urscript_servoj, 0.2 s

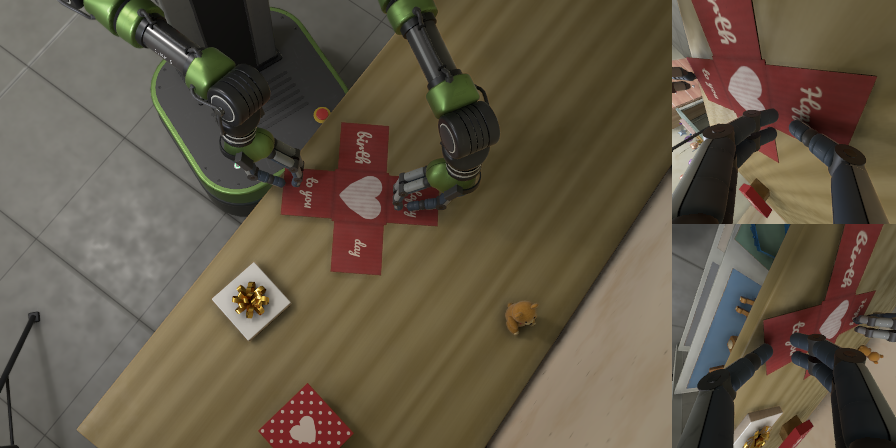R joints -18 -16 109 -16 -89 -34, 432 -114 35, 51 32 -80, 38 75 55, 19, tips 0 -21 147, 12 15 146, -12 15 146. L joints -9 21 64 3 -70 -118, 587 47 25, -17 -59 -79, 62 56 -55, 12, tips 0 14 145, 12 -15 146, -12 -15 146. Torso joints 698. Base. Camera 820 -270 1281, -21 14 -97, 54 84 1
servoj([-0.3217, -0.2721, 1.9024, -0.2707, -1.5613, -0.5944]) # right
rq_move(216) # right
set_thumb([0.000, -0.021, 0.147]) # right
set_index([0.012, 0.015, 0.146]) # right
set_middle([-0.012, 0.015, 0.146]) # right
servoj([-0.1620, 0.3711, 1.1218, 0.0465, -1.2141, -2.0558]) # left
rq_move(231) # left
set_thumb([0.000, 0.014, 0.145]) # left
set_index([0.012, -0.015, 0.146]) # left
set_middle([-0.012, -0.015, 0.146]) # left
set_torso([0.698])
set_base([0.000, 0.000, 0.0000])

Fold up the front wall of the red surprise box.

servoj([-0.3433, -0.2426, 1.9547, -0.2743, -1.6470, -0.5968]) # right
rq_move(245) # right
set_thumb([0.000, -0.015, 0.145]) # right
set_index([0.012, 0.016, 0.147]) # right
set_middle([-0.012, 0.016, 0.147]) # right
servoj([-0.1608, 0.3764, 1.0956, 0.0481, -1.1974, -2.0572]) # left
rq_move(180) # left
set_thumb([0.000, 0.039, 0.150]) # left
set_index([0.012, -0.015, 0.147]) # left
set_middle([-0.012, -0.015, 0.147]) # left
set_base([0.000, 0.000, 0.0003])
